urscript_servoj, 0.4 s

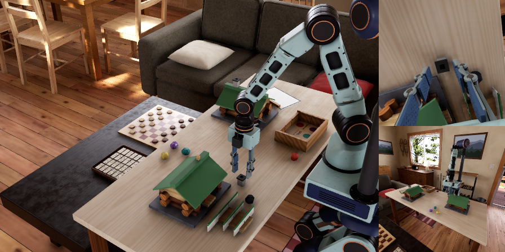R joints -37 18 -13 133 7 30 111, 342 145 71, 0 0 -100, -100 4 0, 47. Torso joints 287. Base. Camera -267 1265 1093, 50 -67 -55, -81 -59 -3
servoj([-0.6451, 0.3058, -0.2266, 2.3153, 0.1246, 0.5318, 1.9288])
rq_move(169)
set_torso([0.287])
set_base([0.000, 0.000, 0.0000])

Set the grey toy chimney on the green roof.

servoj([-0.6304, 0.3778, -0.2084, 2.3231, 0.1641, 0.4540, 1.9223])
